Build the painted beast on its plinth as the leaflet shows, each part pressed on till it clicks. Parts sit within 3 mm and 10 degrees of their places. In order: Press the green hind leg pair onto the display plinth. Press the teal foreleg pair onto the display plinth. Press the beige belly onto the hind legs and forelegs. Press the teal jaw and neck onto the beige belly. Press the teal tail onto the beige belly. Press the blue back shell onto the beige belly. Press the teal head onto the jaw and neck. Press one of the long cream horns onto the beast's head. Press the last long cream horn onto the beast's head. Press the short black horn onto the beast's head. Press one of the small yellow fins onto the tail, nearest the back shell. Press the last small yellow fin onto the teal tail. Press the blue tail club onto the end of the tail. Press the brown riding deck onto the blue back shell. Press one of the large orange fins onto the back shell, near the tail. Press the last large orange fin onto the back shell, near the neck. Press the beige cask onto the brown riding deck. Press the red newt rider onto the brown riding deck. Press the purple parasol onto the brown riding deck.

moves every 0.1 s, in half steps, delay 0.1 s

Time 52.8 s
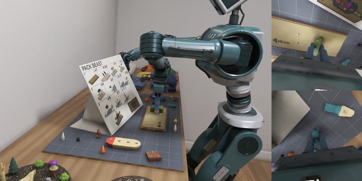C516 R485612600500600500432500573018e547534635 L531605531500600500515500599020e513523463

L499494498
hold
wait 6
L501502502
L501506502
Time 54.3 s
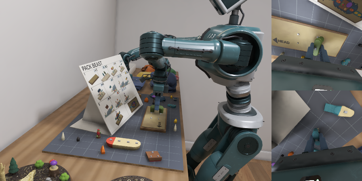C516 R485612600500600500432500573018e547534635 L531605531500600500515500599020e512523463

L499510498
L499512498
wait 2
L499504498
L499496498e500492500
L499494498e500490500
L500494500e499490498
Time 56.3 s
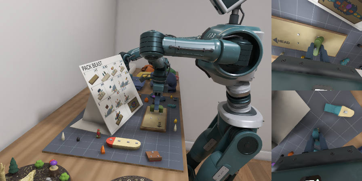C516 R485612600500600500432500573018e547534635 L530605531500600501514499599020e513522463

L499508498498500501500
L499510498
L499510498
hold
hold
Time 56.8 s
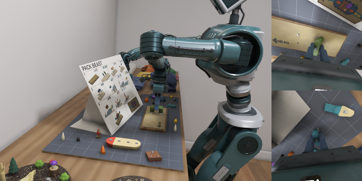C516 R485612600500600500432500573018e547534635 L530605531500600501514499599020e513523463

hold
L498502496
L498496496
L499492498
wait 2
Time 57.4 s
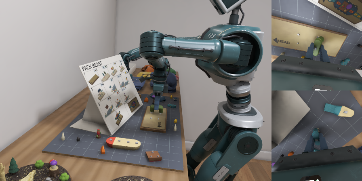C516 R485612600500600500432500573018e547534635 L530604531500600500514500599020e513522463

hold
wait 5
L502500499
L504502498
L504504498
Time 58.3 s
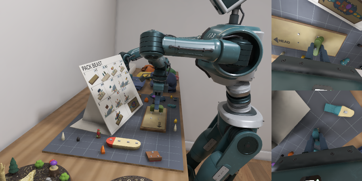C516 R485612600500600500432500573018e547534635 L530604531500600500514500599020e513522463

L502506499
L500506500
L497506499
L497508499
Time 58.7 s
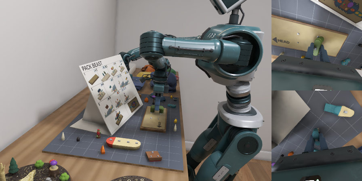C516 R485612600500600500432500573018e547534635 L531605531500600500514500599020e513523463

L499510498
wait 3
L499502498
L499496498
L499492498
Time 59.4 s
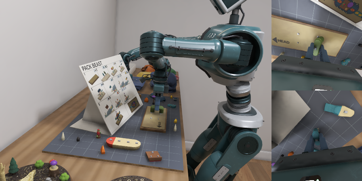C516 R485612600500600500432500573018e547534635 L531605531500600500514500599020e513523463

hold
hold
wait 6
L498500501
L496502500
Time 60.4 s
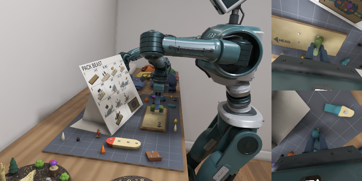C516 R485612600500600500432500573018e547534635 L531604531500600500514500599020e513522463

L497504499
L499506498
L499508498
L499508498498500501500
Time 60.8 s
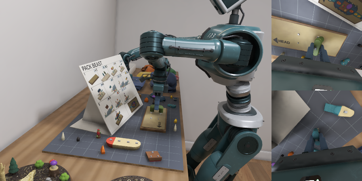C516 R485612600500600500432500573018e547534635 L530605531500600501514499599020e513523462

L498508496
L498510496
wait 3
L498502496
L498496496
L498492496
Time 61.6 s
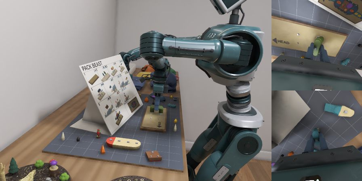C516 R485612600500600500432500573018e547534635 L530605531500600501514499599020e513523463

hold
hold
hold
hold
hold
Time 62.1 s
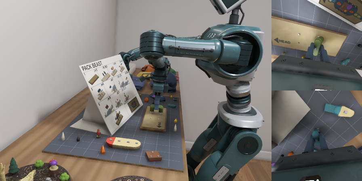C516 R485612600500600500432500573018e547534635 L530604531500600500514500599020e513522462

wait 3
L501500502
L502502504
L502504504
L500506500
L500506500500498500500
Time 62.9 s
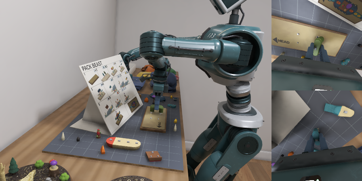C516 R485612600500600500432500573018e547534635 L530605531500600500514500599020e513523463

L500506500
L500508500
L500510500
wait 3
L500498500
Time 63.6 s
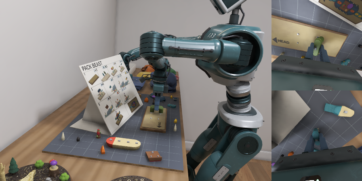C516 R485612600500600500432500573018e547534635 L530605531500600500514500599020e513523463

L500488500498500501500
L500484500489502501500
L499490498479502502500
L499496498475500504500
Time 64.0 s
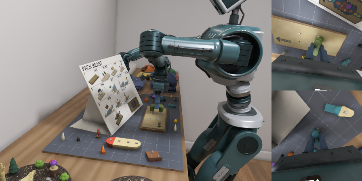C516 R485612600500600500432500573018e547534635 L530603531499600494514506599020e512522465

L499500498473500505500e501486558
L498500496472502503500
L498500496472502503500
L498500496473500505500
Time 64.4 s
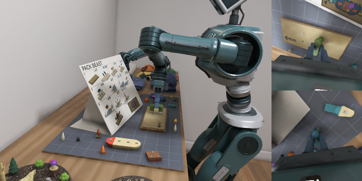C516 R485612600500600500432500573018e547534635 L530603530496596474515527595020e512519477

L499498498476500506500
L500498500486502503500
hold
hold
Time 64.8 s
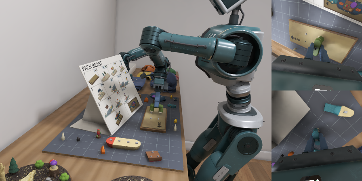C516 R485612600500600500432500573018e547534635 L530602530493592460515540590020e514519487

hold
hold
L499502498499498498500
L496504497
L496506497
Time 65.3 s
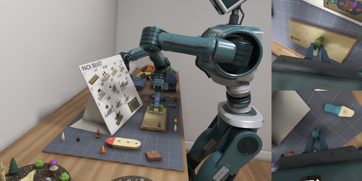C516 R485612600500600500432500573018e547534635 L529603530494592460514540590020e514520487

L499508498
L500508500
L500508500
L500508500
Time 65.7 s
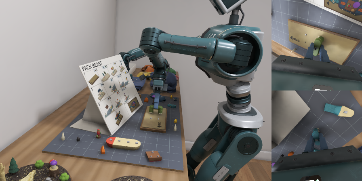C516 R485612600500600500432500573018e547534635 L529604529494592460514540590020e514521486

hold
L500504500
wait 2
L499510498
L498516496
